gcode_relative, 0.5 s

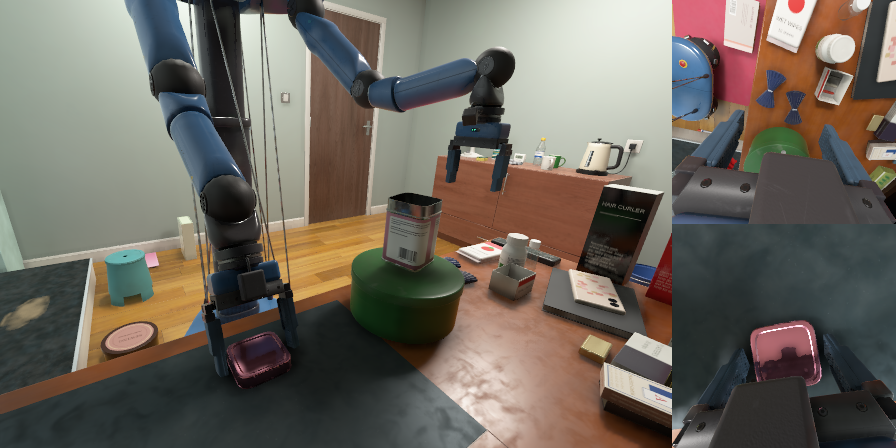R 710 -197 20, 46 0 -89, 0 -100 0, 94. L 675 311 222, 1 0 -100, 100 8 1, 94. Camera 1062 -316 342, -78 54 -33, 56 83 4

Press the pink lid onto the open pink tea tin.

T1 G91 G1 X-0.2 Y0.0 Z0.0 A0.0 B0.0 C0.0 S71.1
T2 G91 G1 X0.1 Y0.0 Z0.0
